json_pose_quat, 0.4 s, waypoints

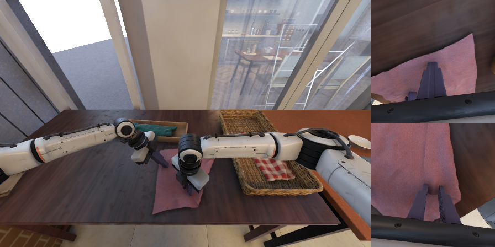R 367 -12 15, 0 0 -100, -73 -68 0, 23. L 474 95 18, 0 -46 -89, 98 -17 9, 0. Base. Head 0 40. Camera 154 0 535, 77 0 -64, 0 -100 0
{"right": {"position": [0.367, -0.012, 0.015], "rotation": [0.002, -0.918, 0.397, -0.002], "gripper": 0.023}, "left": {"position": [0.474, 0.095, 0.018], "rotation": [0.181, 0.751, 0.617, -0.148], "gripper": 0.000}, "base": [0.000, 0.000, 0.000], "head": [-0.002, 0.699]}

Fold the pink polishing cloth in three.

{"right": {"position": [0.362, -0.017, 0.014], "rotation": [0.001, -0.918, 0.397, 0.001], "gripper": 0.007}, "left": {"position": [0.474, 0.097, 0.014], "rotation": [0.178, 0.752, 0.618, -0.146]}, "head": [-0.002, 0.696]}
